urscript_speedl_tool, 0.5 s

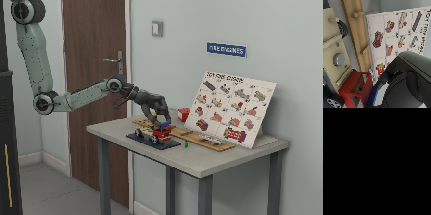R 5 545 1948, 50 65 -57, 76 -2 65, 23, tips 19 27 148, 20 85 150, 8 54 75, -14 52 67. Base. Camera 648, 0 24 97, 100 0 0

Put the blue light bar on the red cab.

speedl(in_tool([0.000, 0.000, 0.000, 0.00, 0.00, 0.00]), a=5)
rq_move(198)
set_thumb([-0.005, -0.028, 0.006])
set_index([-0.003, 0.028, 0.005])
set_middle([0.000, 0.000, 0.000])
set_ring([0.000, 0.000, 0.000])
set_base([0.000, 0.000, 0.000])
